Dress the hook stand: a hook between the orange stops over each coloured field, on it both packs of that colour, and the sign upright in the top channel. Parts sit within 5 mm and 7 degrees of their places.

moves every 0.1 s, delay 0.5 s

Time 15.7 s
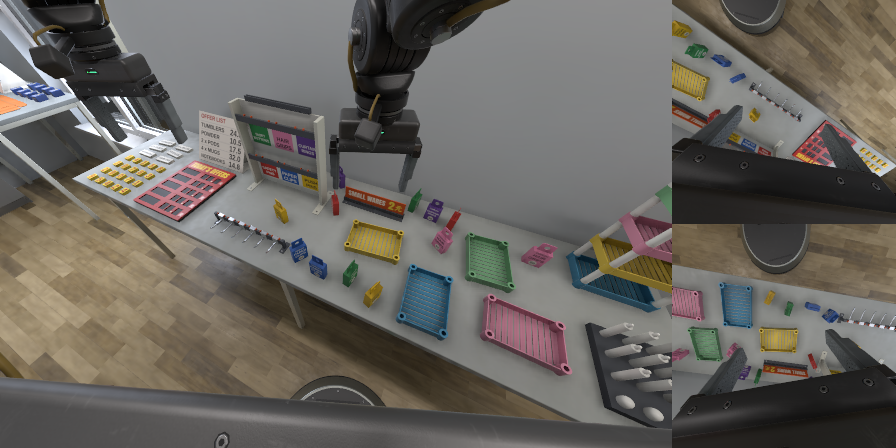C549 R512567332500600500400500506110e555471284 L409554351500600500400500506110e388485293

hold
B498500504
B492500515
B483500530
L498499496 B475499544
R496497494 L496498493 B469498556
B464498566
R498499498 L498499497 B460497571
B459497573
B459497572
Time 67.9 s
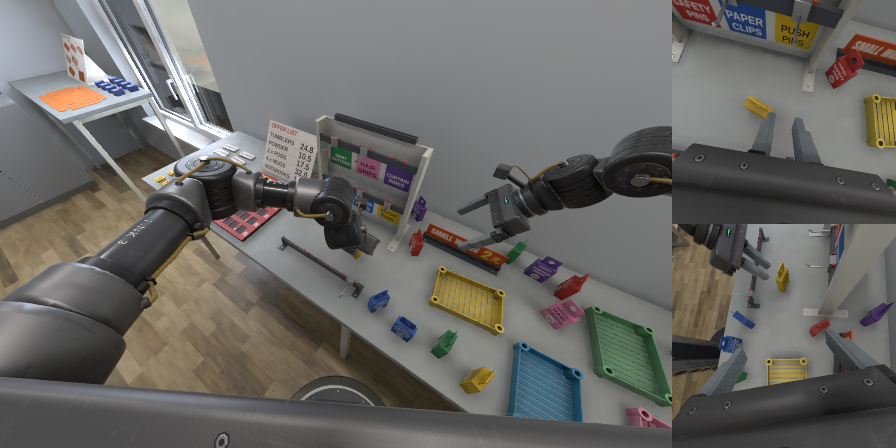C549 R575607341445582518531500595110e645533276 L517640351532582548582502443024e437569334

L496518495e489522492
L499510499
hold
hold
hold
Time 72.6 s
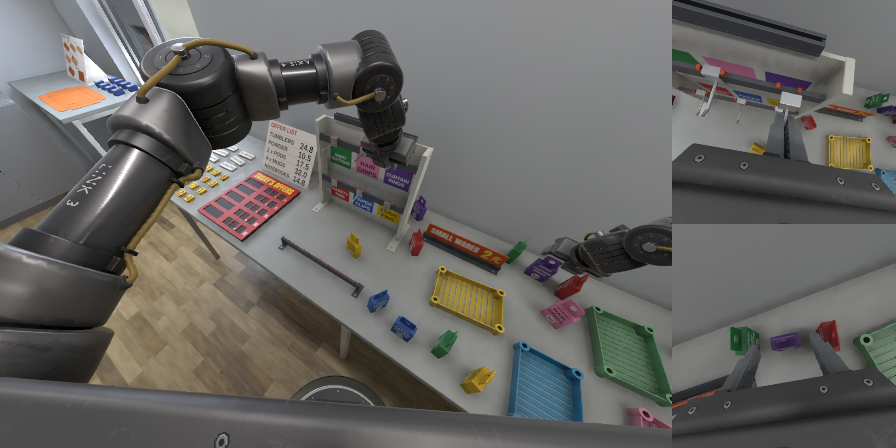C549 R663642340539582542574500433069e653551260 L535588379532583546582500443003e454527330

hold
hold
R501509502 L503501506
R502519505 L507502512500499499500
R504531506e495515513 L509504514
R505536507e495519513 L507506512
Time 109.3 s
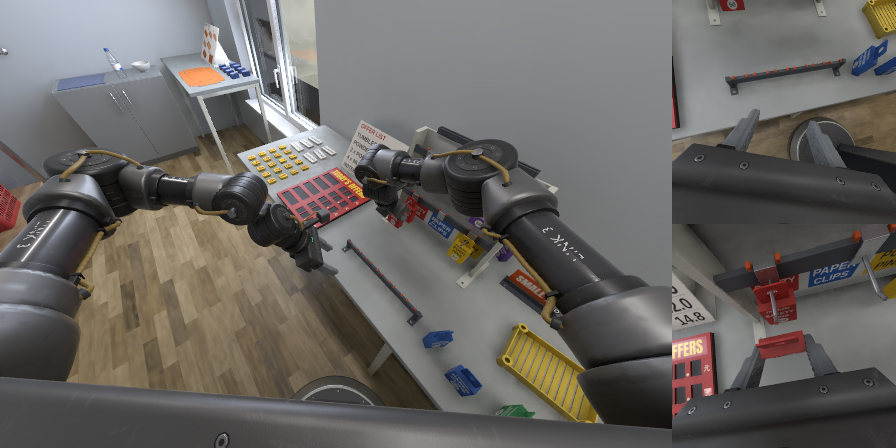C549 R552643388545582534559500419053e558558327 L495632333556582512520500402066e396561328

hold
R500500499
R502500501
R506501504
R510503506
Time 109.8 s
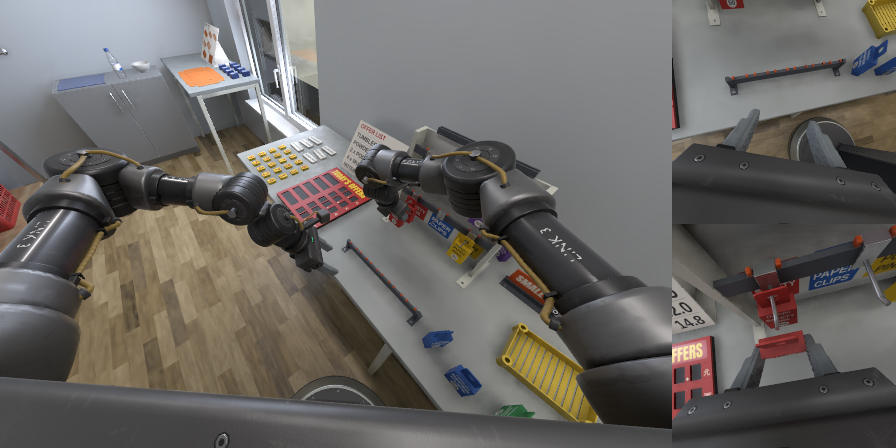C549 R553644389546582534559500419053e557559327 L495632333556582512520500402066e396561328

R511505507
R510505507500500501500
R509505507
R507505505
R505504504
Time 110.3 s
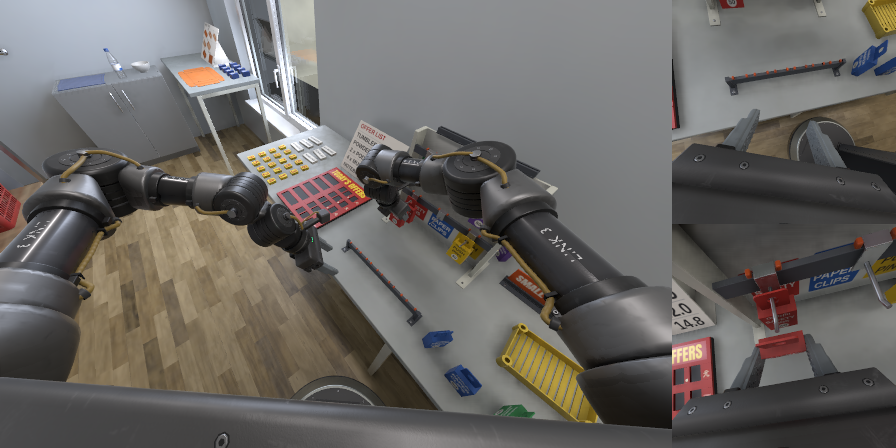C549 R554644390546582534559500419053e558559327 L495632333556582512520500402066e396561328

R503502502
hold
hold
R500500500500500500513
hold
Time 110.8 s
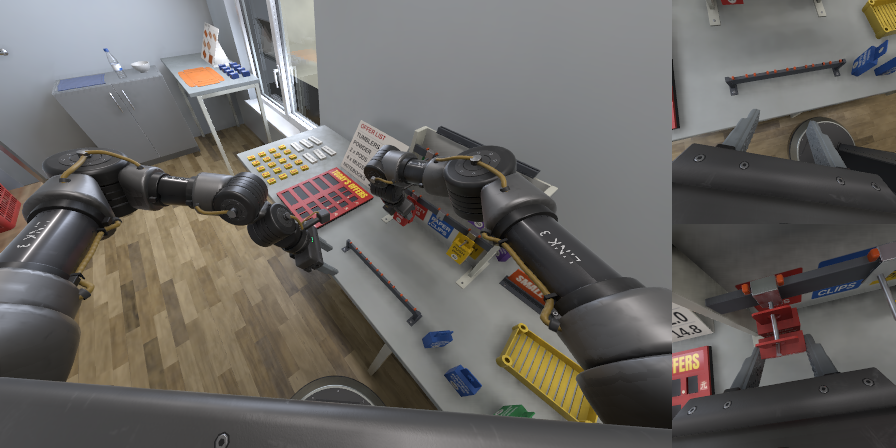C549 R558646393546582534559500419053e559561327 L495632333556582512520500402066e395561327

hold
hold
R499500499
R492498493
R484498487
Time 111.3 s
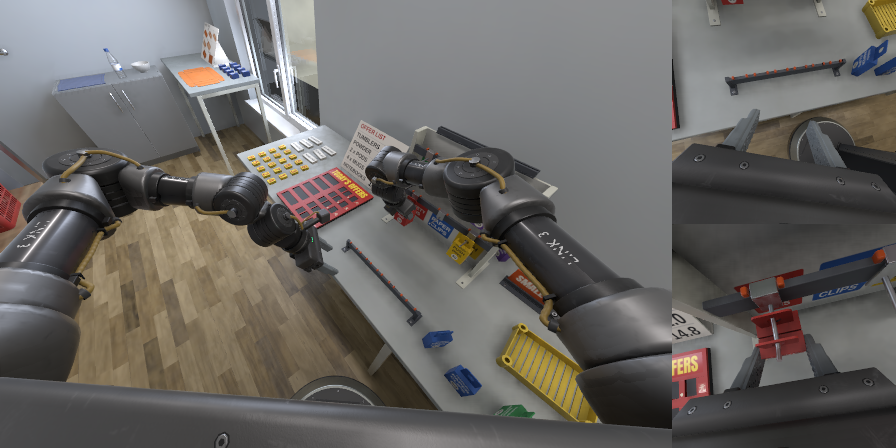C549 R559647393546582534559500419053e559562327 L495632333556582512520500402066e395561327

R480499483499498501500
R484503481499495502500
R499510479498489504500
R515517475498483507500
R529520466498479509500
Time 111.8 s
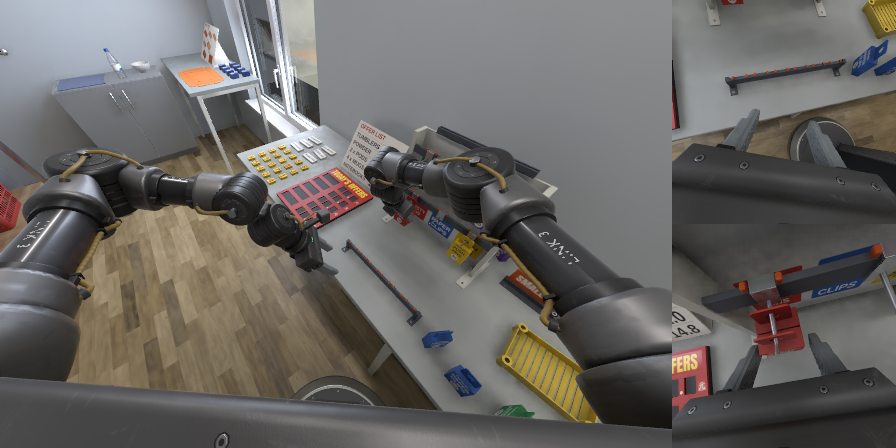C549 R557647392545582534559501419066e559561327 L495632333556582512520500402066e395561327

R534517454499478510503e592494480
R533510444500480508500e585492474
R530503438501482505500e575492470
R529497437501484501500e563493469
R533494439500486498500e555492468
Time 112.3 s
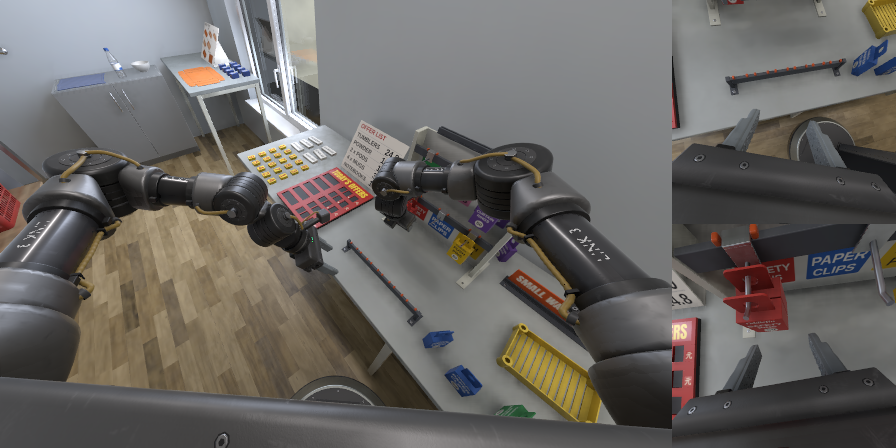C549 R556651381534586539572503431066e572559327 L495632333556582512520500402066e396561327

R541493444499488495500e556500462
R549493449498489494500e559504451
R556494455497489495500e564500438
R561494462496490497500e563497424
R564493470497490499500e560496411
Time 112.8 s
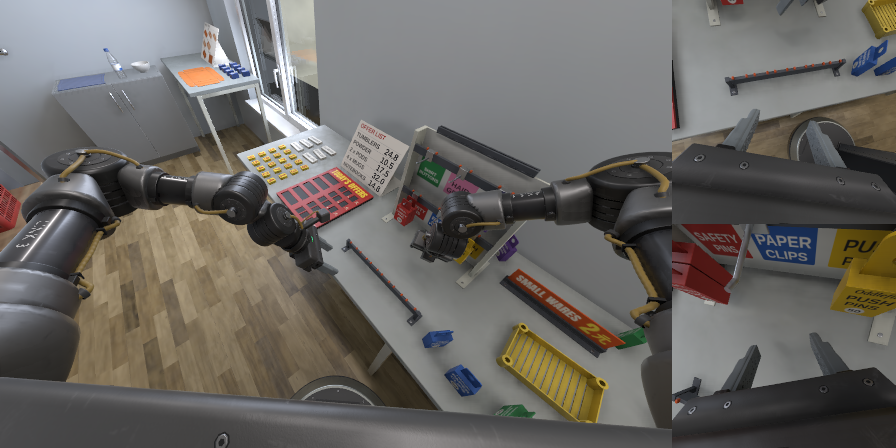C549 R571653354513587547590510457069e610555315 L495632333556582512520500402066e395560328

R566492477498489500500
R568491485501488501500
R569491491502486500500
R569493495501485499500
R569495497500484499500
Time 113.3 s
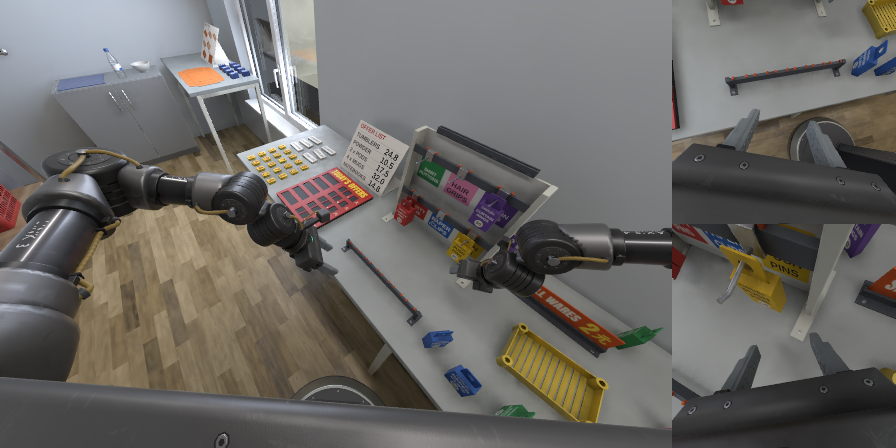C549 R597650331511588546596502474069e639555289 L495632333556582512520500402066e395560327

R569498496497484500500
R568499493496485502500
R567498486495486503500
R564496479497487504500
R561494471500488504500
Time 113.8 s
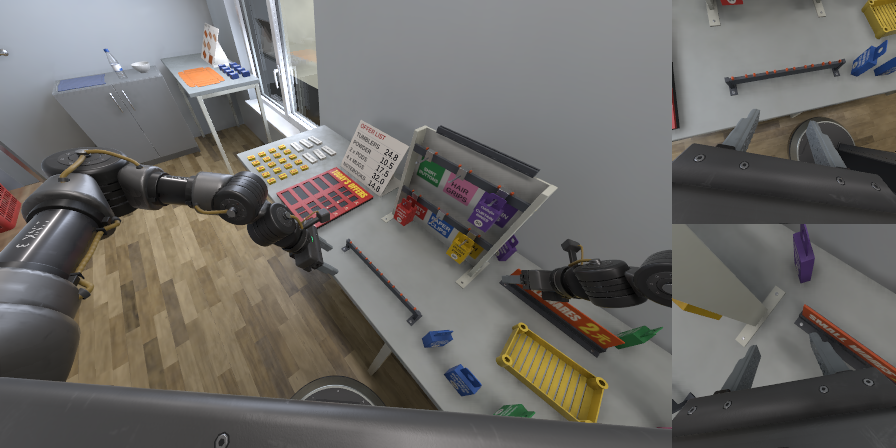C549 R630646326500588547600502496069e656554247 L495632333556582512520500402066e395560328

R559492465503490504500
R555492459506491502500
R552492456508492501500
R547494453509492499500
R542496454510493497500
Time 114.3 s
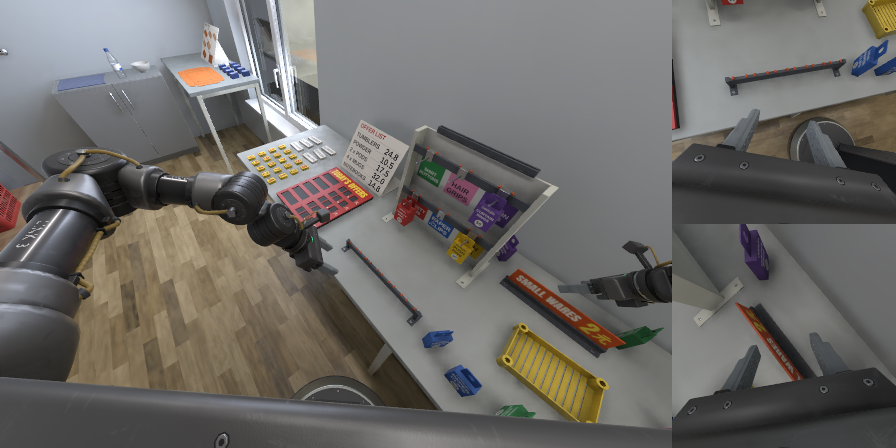C549 R664645319485590541598507520069e657554237 L495632333556582512520500402066e395560327

R530500464508495496500
R520503475505497497500
R509505488
R503505495501500499500
hold
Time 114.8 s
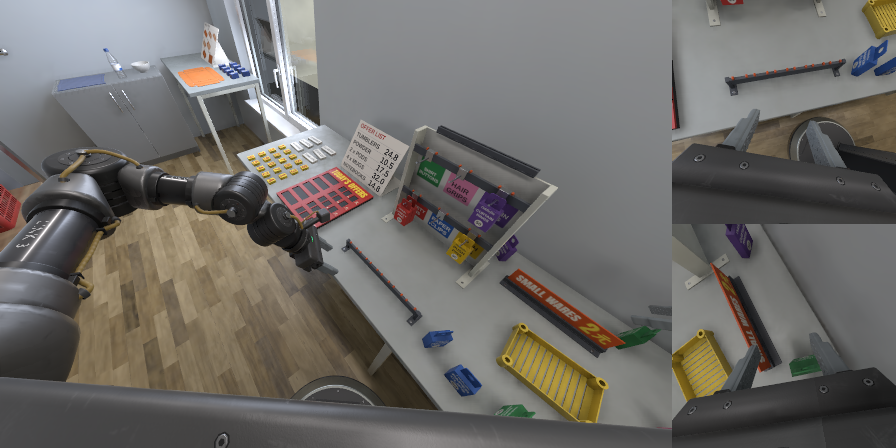C549 R690641298476584548593506535069e657554231 L495632333556582512520500402066e395560328

R500501500
hold
R500500500
hold
hold
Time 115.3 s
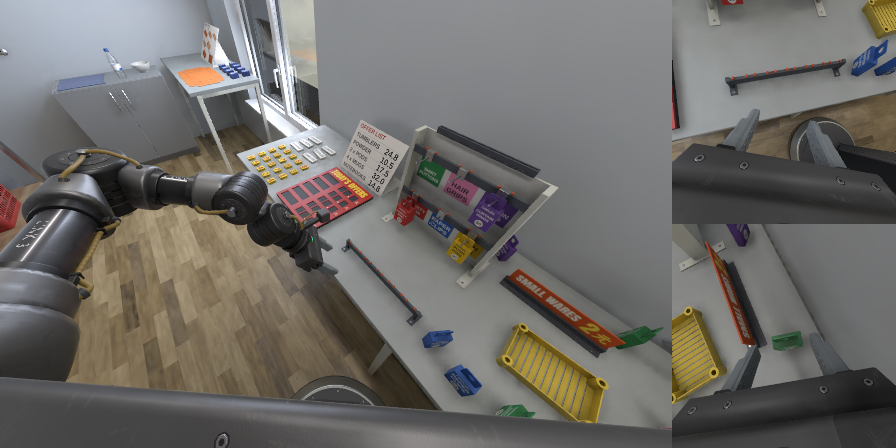C549 R697643289477582553592500539069e657555226 L495632333556582512520500402066e395560327

hold
R500508502
R500518504
R499527507500500499500
R498531508
R497529507
R496523504
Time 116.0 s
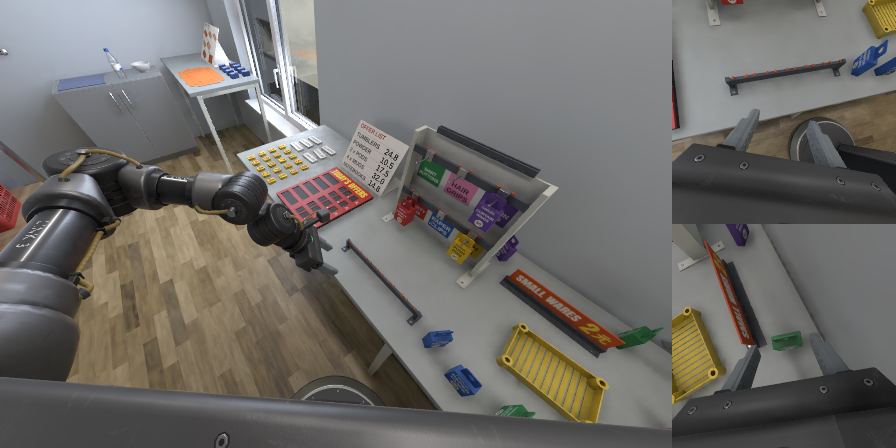C549 R697643289478582553592500539069e657555226 L495632333556582512520500402066e395560328

R496517502
R498510501
R499505501501500500481
hold
hold
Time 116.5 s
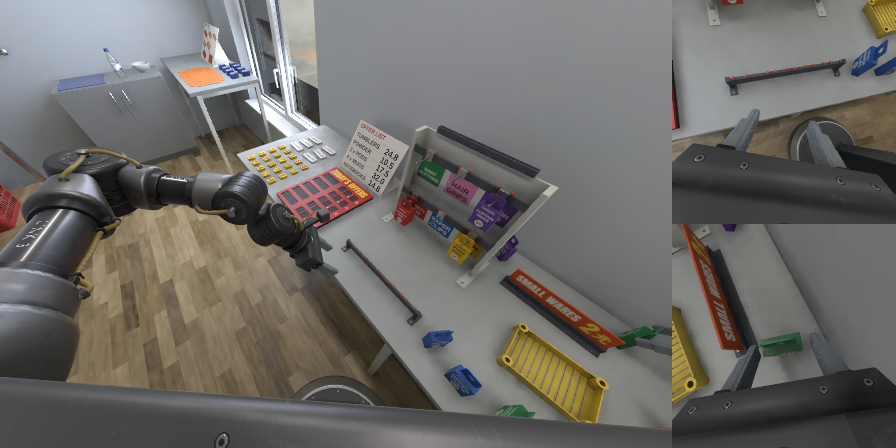C549 R696656292478582552592500539069e657559235 L495632333556582512520500402066e395560327

hold
hold
hold
R501489500e502488490
R501480501
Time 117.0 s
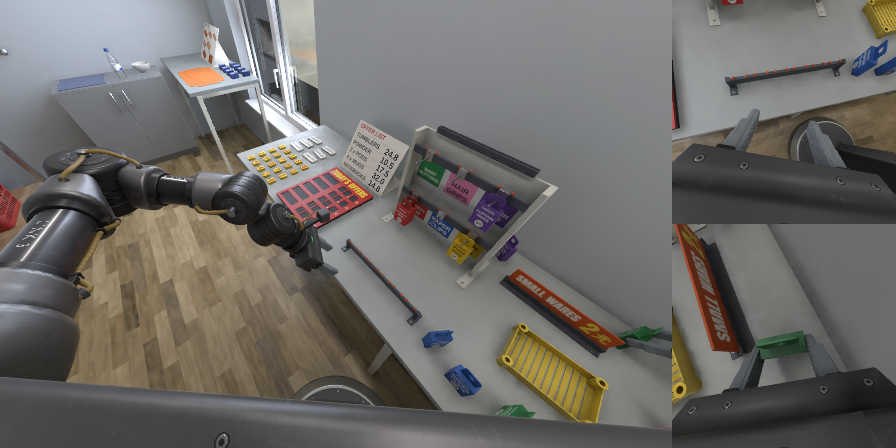C549 R696660293478582553592500539054e656565239 L495632333556582512520500402066e395560328

R499474503500501500500
R494475509500502501500
R485474523500503503500
R475474536499504505500
R464476546499505506500
R456480547499506506500
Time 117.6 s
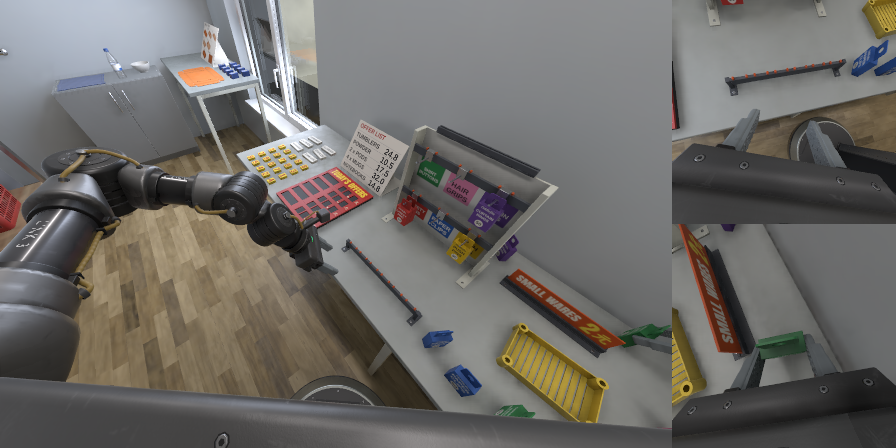C549 R696656293478582553592499539053e656560236 L495632333556582512520500402066e395560327

R450483547499506506500
R448485545499505505500
R445486543499506504500
R444488538500507503500
R439489531501508502500
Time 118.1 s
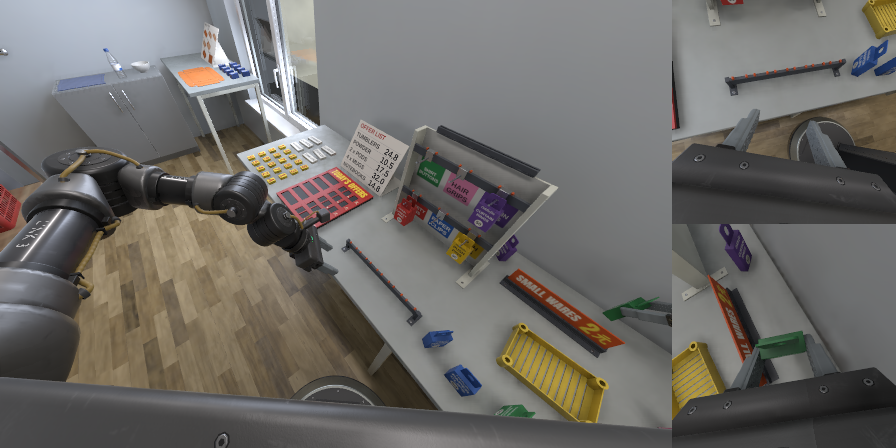C549 R685643308477580555594505532053e657555231 L495632333556582512520500402066e395560327

R435491522501508502500
R432493511501509501500
R431496502501509501500
R431496494500509501500
R431496491498508502500
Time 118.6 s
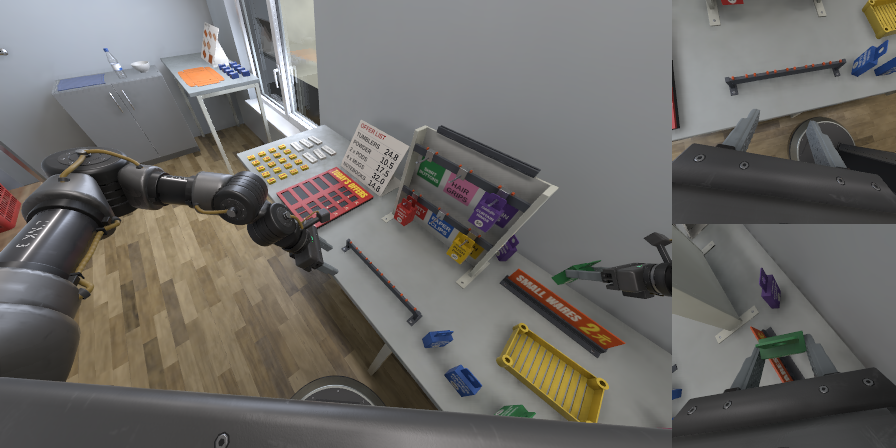C549 R659637329478580556597512522053e657554234 L495632333556582512520500402066e395560327

R430494492496507504500
R429491497495506506500
R431487504493506507500
R435483512490507506500e483492574
R440477521489509504500e472481589
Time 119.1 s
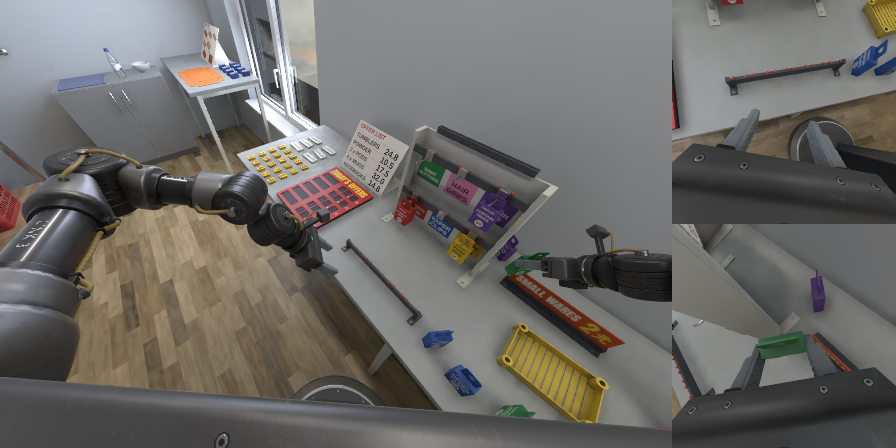C549 R626634332485579560599513506053e657554236 L495632333556582512520500402066e395560328

R446472527488512501500e458468597
R453469533489517498500e445458593
R456467538491520497500e434449585
R459475542492522498500e430453570
R460480547494522500500e429460556
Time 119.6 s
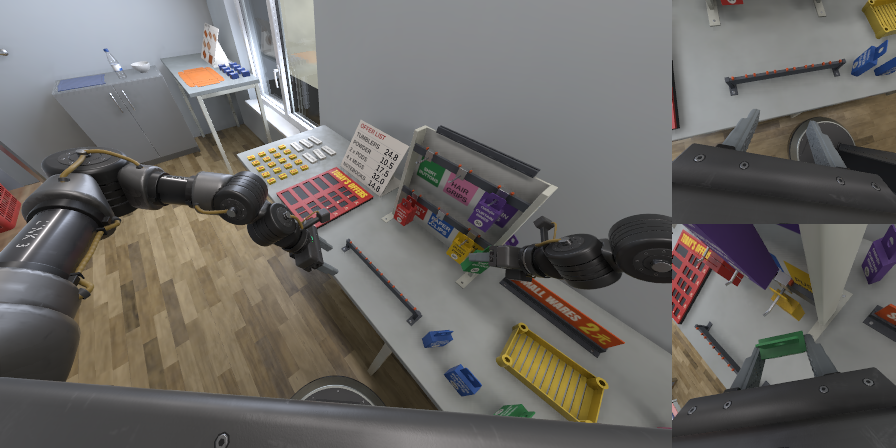C549 R592628333484584552597523493053e653555259 L495632333556582512520500402066e395560328

R464491551495521499500e428469546
R468495555496520497500e423477541
R471495556498521491500e410481538
R472489554501522485500e396484532
R474480545505521481500e389483521
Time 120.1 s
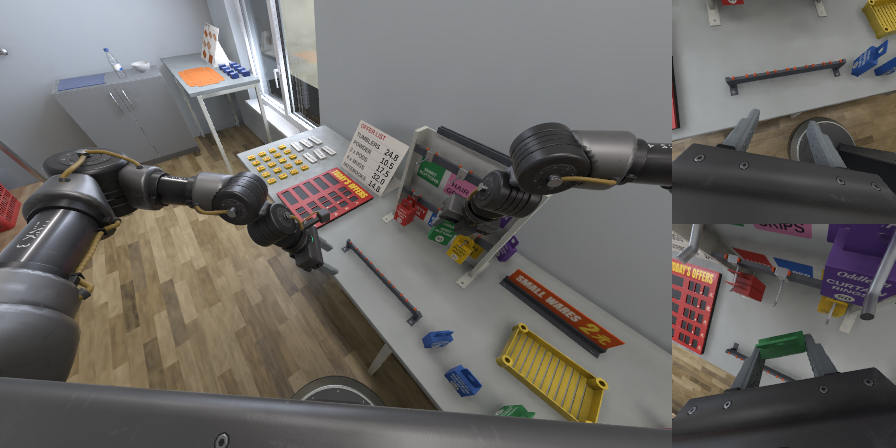C549 R570615351500592540590517461053e627535300 L495632333556582512520500402066e396560328

R478474537508519482500e396486508
R490477526507514487500e428494501
R503485518505508492500e463501499
R510494511
R509499507501501499500
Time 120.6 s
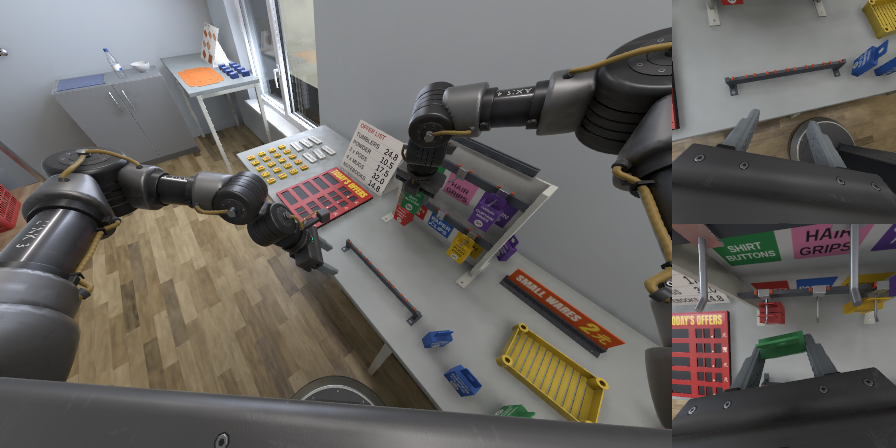C549 R554610377526591533572505431053e586523320 L495632333556582512520500402066e395560327

hold
hold
hold
hold
hold
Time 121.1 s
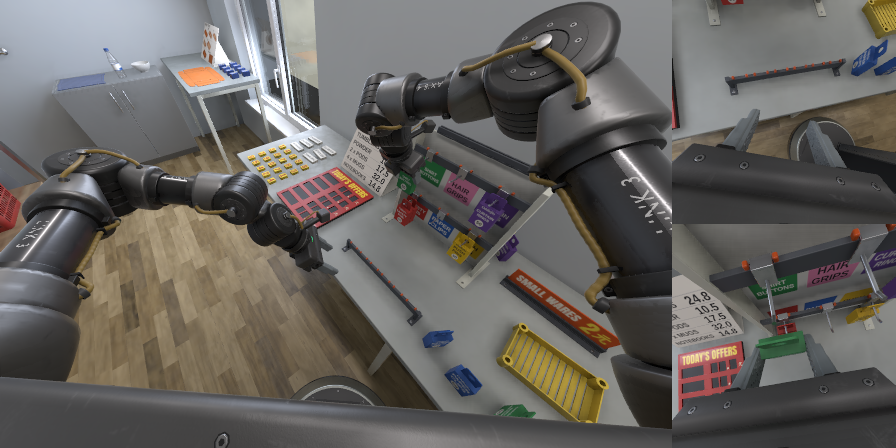C549 R552602388546582534559500419053e555520322 L495632333556582512520500402066e395560328

hold
hold
R504500503
R509501507500499499500
R513503509
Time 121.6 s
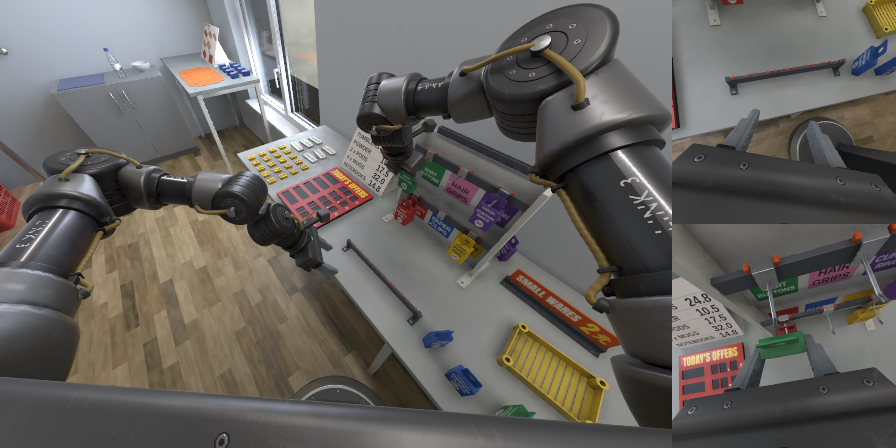C549 R553602388546582534559500419053e555521323 L495632333556582512520500402066e396560328

R513504509
R514504510
R514504511501500500500
R516503512
R516503511
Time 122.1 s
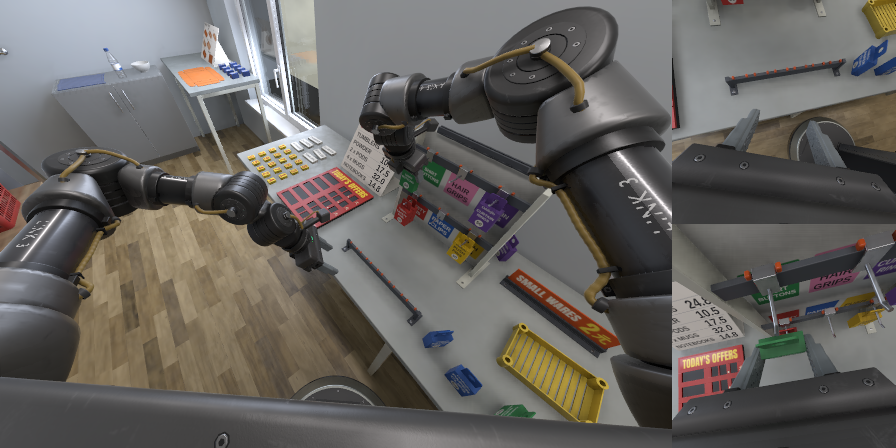C549 R555603390546582534559500420053e556521323 L495632333556582512520500402066e396560328

R513502509
R507502505
R503500502
hold
hold
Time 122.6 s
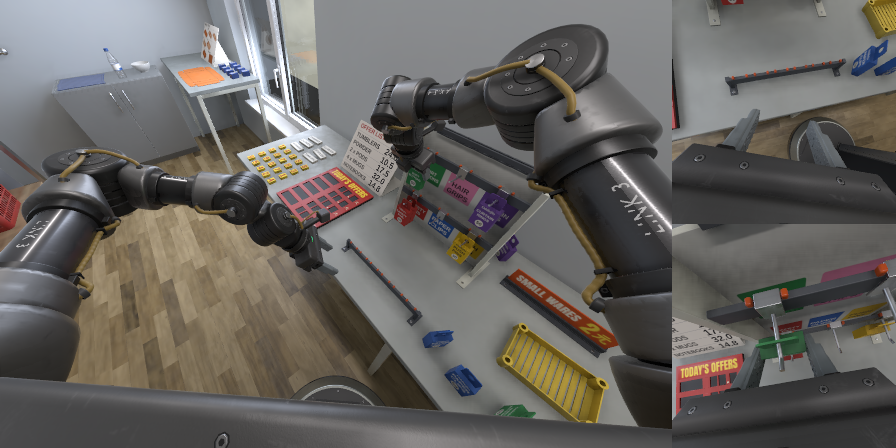C549 R562605396547582534560500420053e559525324 L495632333556582512520500402066e396560328

hold
R500500500500500500513
hold
hold
hold
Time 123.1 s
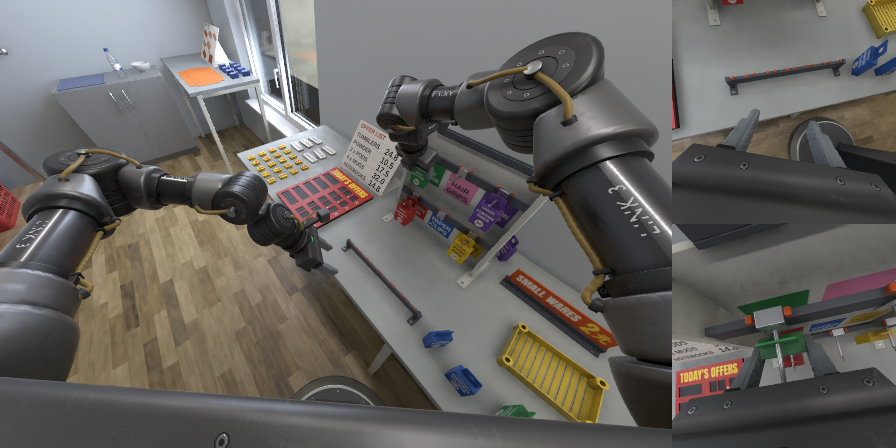C549 R565605398546582535560500420053e560526324 L495632333556582512520500402066e396560328

R499500499
R492499494
R484497489
R477495484500497501500
R475495483500493503500
R483493487500485507500
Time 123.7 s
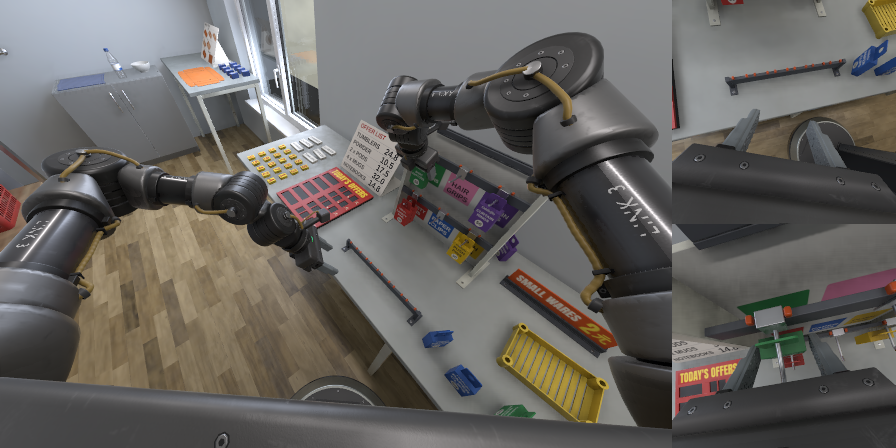C549 R565605398546582535560500420066e560526324 L495632333556582512520500402066e395560328

R491489493500478511500
R499477493500475509500e558475485
R501465490499475504500e550473481
R506453488499477498500e535468478
R511446488498480493500
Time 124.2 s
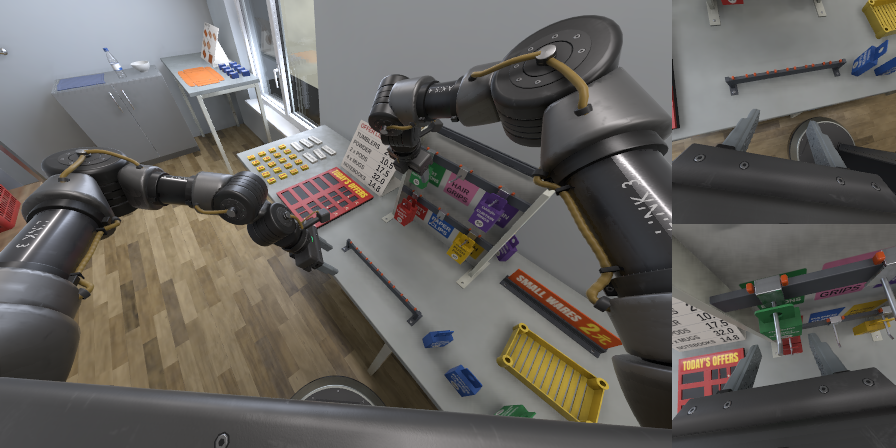C549 R557604392544582537563501422066e560522323 L495632333556582512520500402066e396560327

R517444490500481493500
R522444491501479496500
R525448492502479498500
R524452492503482498500
R517462494503486498500
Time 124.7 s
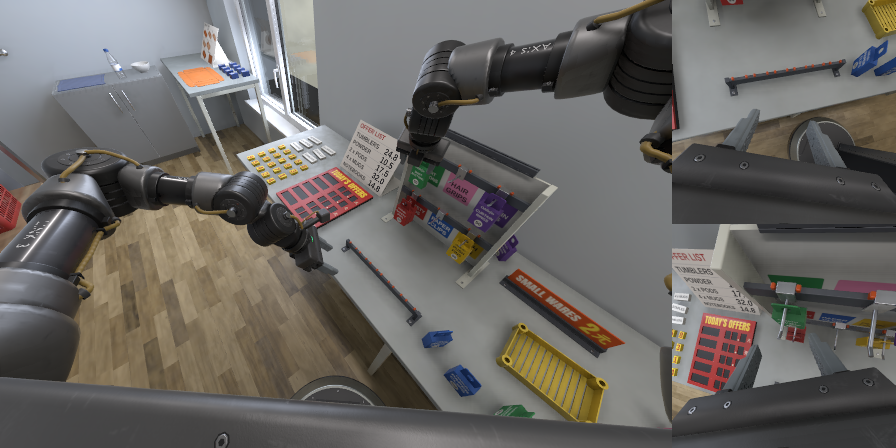C549 R555591388519586548587507452066e582509315 L495632333556582512520500402066e395560327

R509474496502490499500e517489481
R504486498501494500500
R502493499
R502498500500499500500
hold
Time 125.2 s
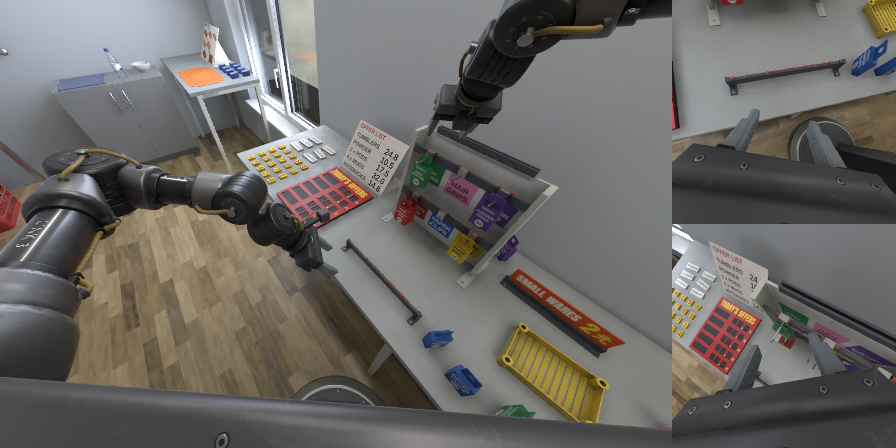C549 R565565383509583555599500484066e598495300 L495632333556582512520500402066e395560328

hold
hold
B499500499
B492500491
B479500476
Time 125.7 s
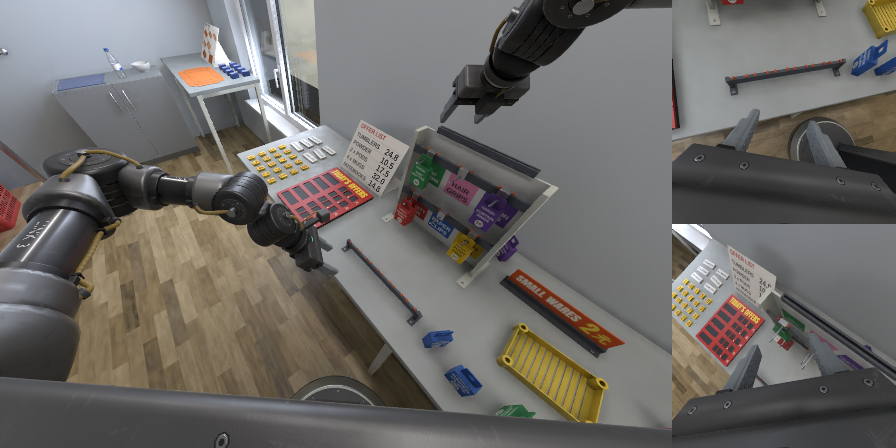C549 R568557382504582557600500494066e604492295 L495632333556582512520500402066e395560327

R501498496 B465502455
R503495491 L502497494 B453504433
B444505423
R505498494 B439506423
B441506426
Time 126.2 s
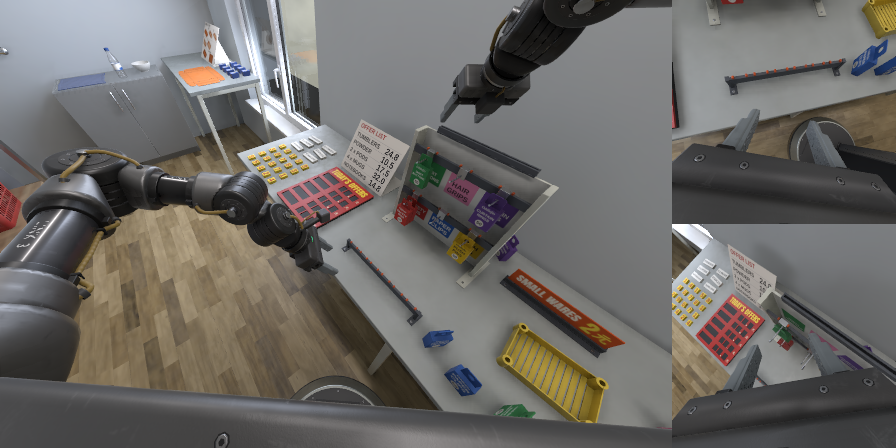C549 R568558382504582557600500494066e604492294 L495632333556582512520500402066e395560327

B448506435
B457505449
B470504466
R499502504 L499501503 B486503485
B503503493
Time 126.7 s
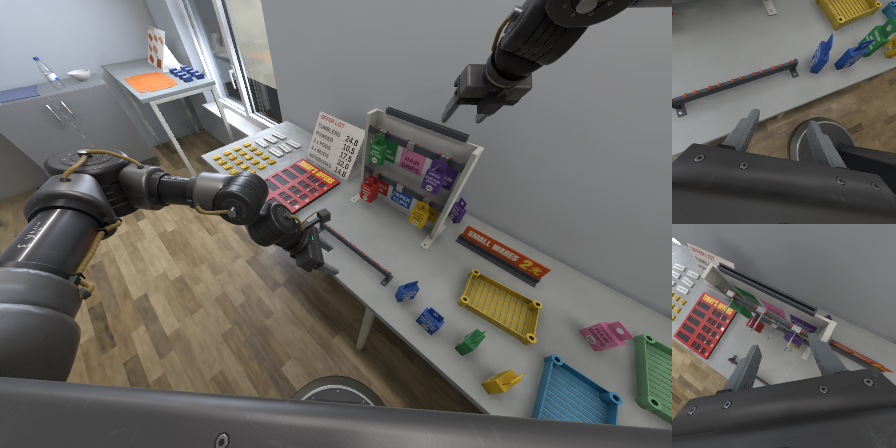C549 R569557382503582557600500494066e603492295 L495632333556582512520500402066e394561328

R496503507 B520503489
B536502476
R501504506 B548501462
R506503503 B555500456
B555500456
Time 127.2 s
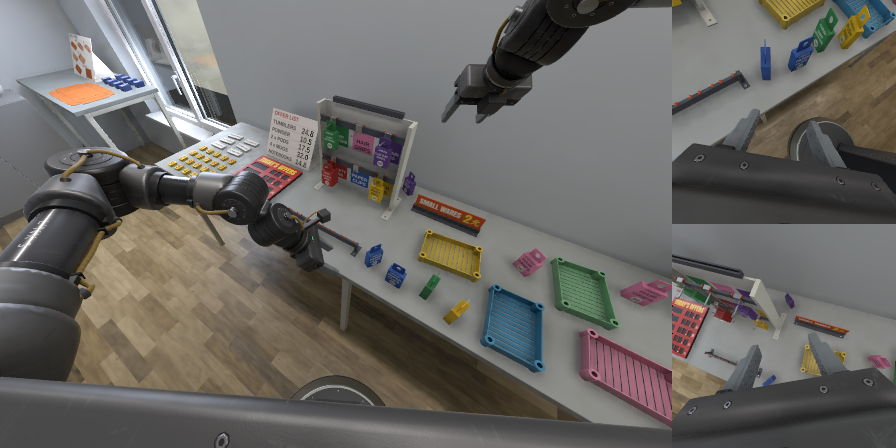C549 R569556382503581558600500494066e604492296 L495631334556582512520501402066e395561330

B551500458
B540500464
B525501474
hold
R499497494
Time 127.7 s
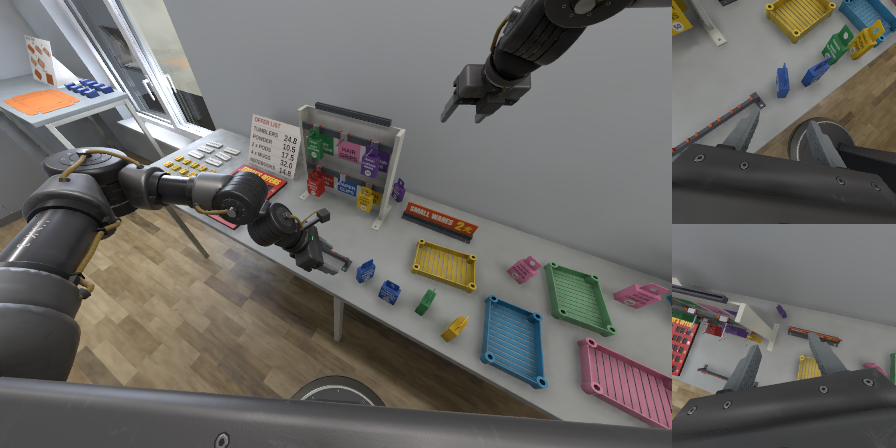C549 R569557382504582557600500494066e605492294 L495632333556582512520500402066e396560327

L500498495
hold
hold
R499502504
hold
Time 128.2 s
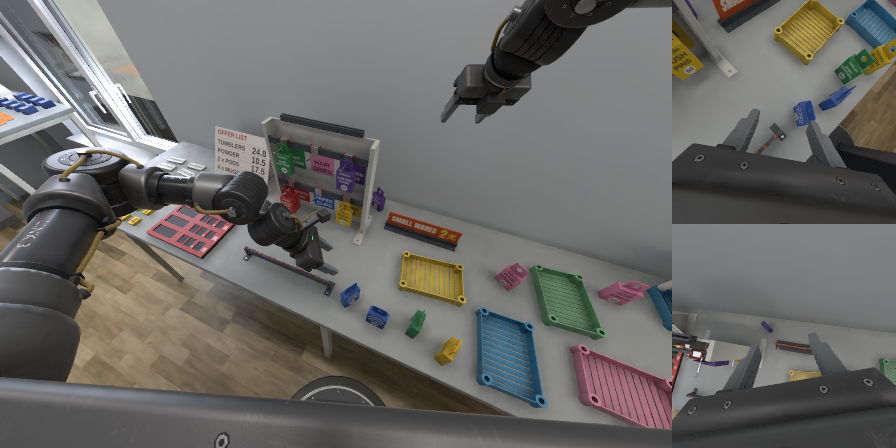C549 R569558381504582557600500494066e604492293 L495632332556582511520500402066e396560326

hold
hold
hold
hold
L502501499500506500503 B500500500
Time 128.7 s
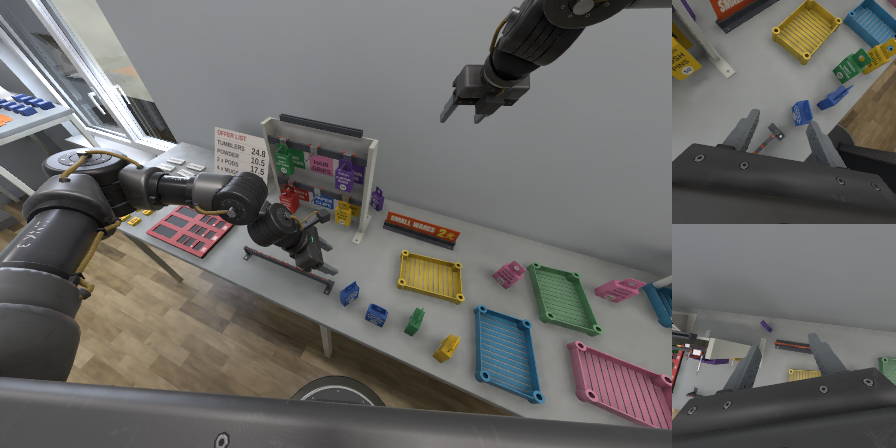C549 R568558382504582557600500494066e604492294 L495632333556582512520500402066e396560327

L505502497500513500500
L509504494500522500500
L511505492500530500500
L512506492500535500500
L512506492500536500500
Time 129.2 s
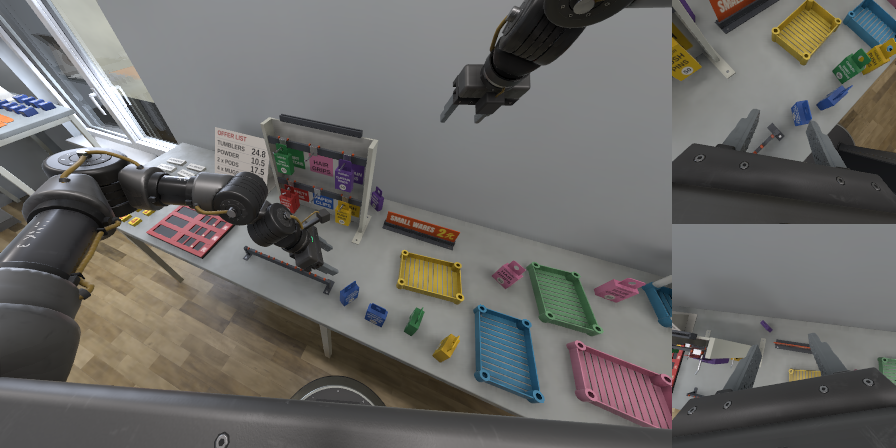C549 R568557382504582557600500494066e604492295 L495632333556582512520500402066e396561327

L512506492500536500500
L511507491500536500500
L510508492500536500500
L508510493500534500500
L506513495500526500500
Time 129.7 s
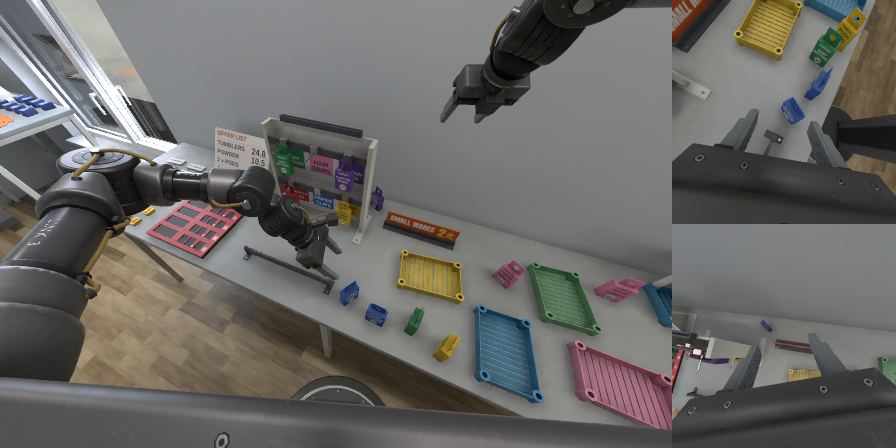C549 R568557382504582557600500494066e604492295 L499634330556582489481500402069e401561330

L504514497500517500500
L502512498500509500500
L500508499
hold
hold
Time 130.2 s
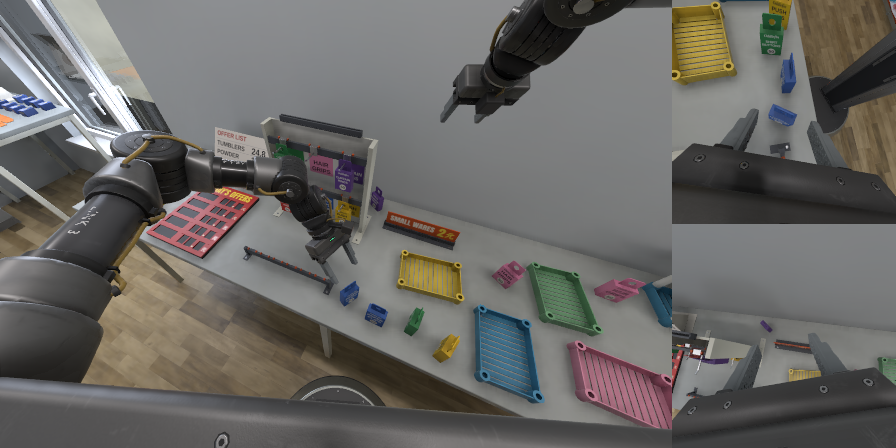C549 R568557382504582557600500494066e604492295 L504638326540582459428500431069e421557335

hold
L500500500
hold
hold
L501509498
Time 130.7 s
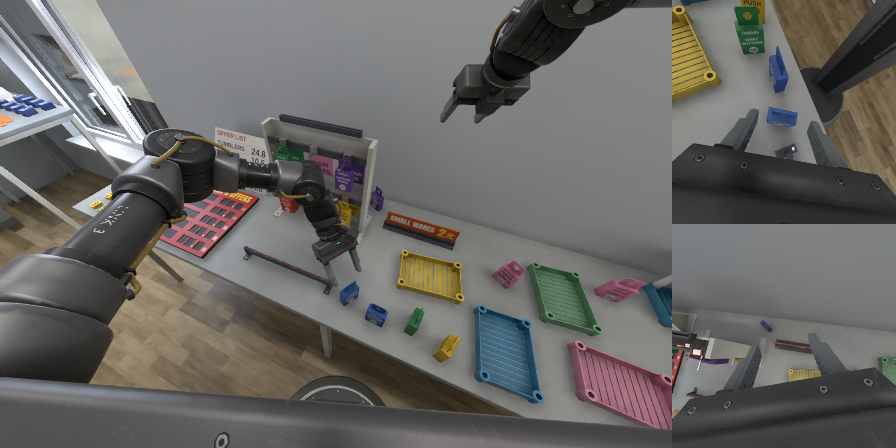C549 R568557382504582557600500494066e604492295 L505643325533582453418500443069e429557335

L503519495
L504531493500499501500
L505536493
L504532494
L503523496
L502513497
L501507498501500500482
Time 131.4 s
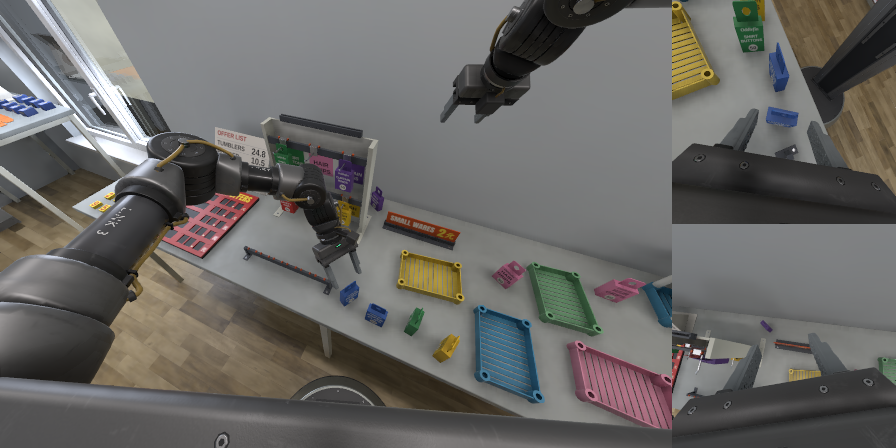C549 R568557382504582557600500494066e604492295 L506646325533582453418500443069e430560335

hold
L500501500500500500500
hold
hold
hold
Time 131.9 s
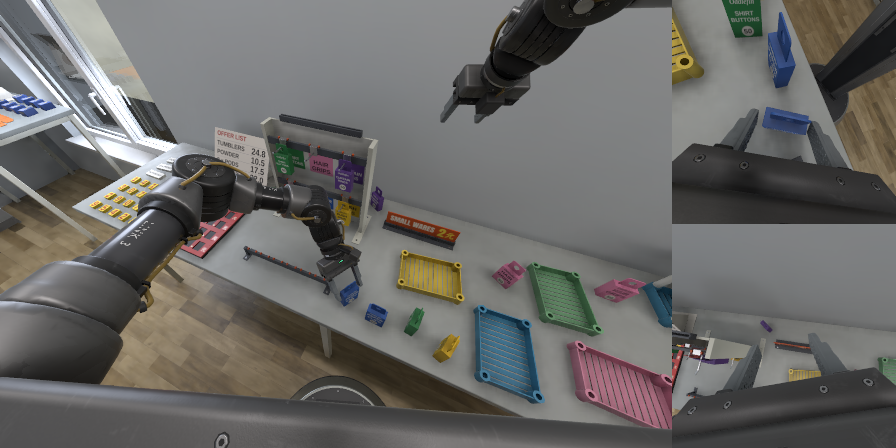C549 R568557382504582557600500494066e604492295 L507659322533582453418499442069e434569334

L500490500
L499478500
L499462503500497500500
L497454506500493500500
L492462514500485500500
L488477521500477500500
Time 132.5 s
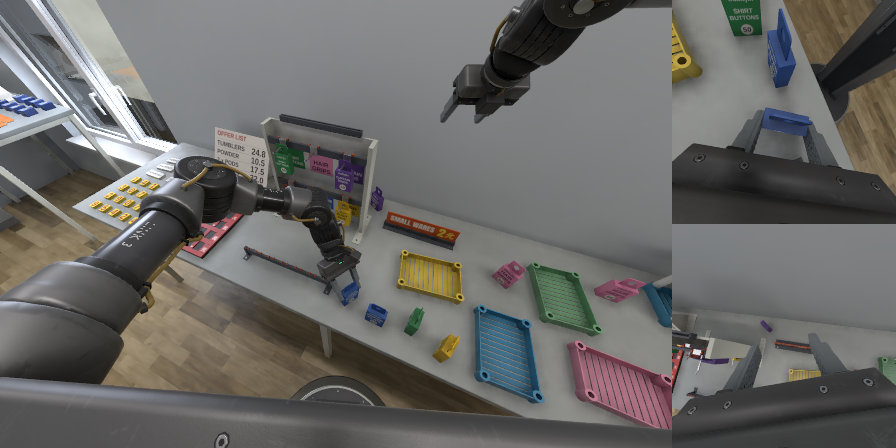C549 R568557382504582557600500494066e604492295 L508660322533582453418500442053e434569334

L484491529499471500500e457502494
L482498533500468500500e456506491
L482501535500466500500e458510489
L482501534500466499500e462510489
L481501534500466499500e467510489
